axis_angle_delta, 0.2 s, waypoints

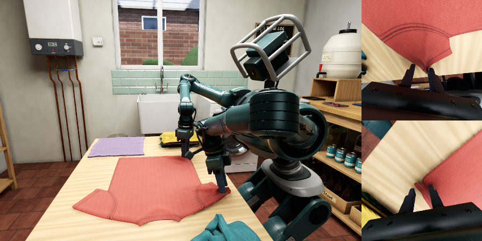R 339 -119 830, 0 0 -100, 45 89 0, 34. L 256 175 831, -26 12 -96, -43 -90 0, 34. Base. Camera 491 795 1230, -13 -96 -26, -99 14 1

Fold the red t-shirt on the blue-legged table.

right position: 0.2 -0.2 0.4; rotation: 0.00 0.00 -1.00 16.8
left position: 0.0 0.0 0.4; rotation: -0.01 0.04 -1.00 15.7
base: 0.0 0.0 0.0
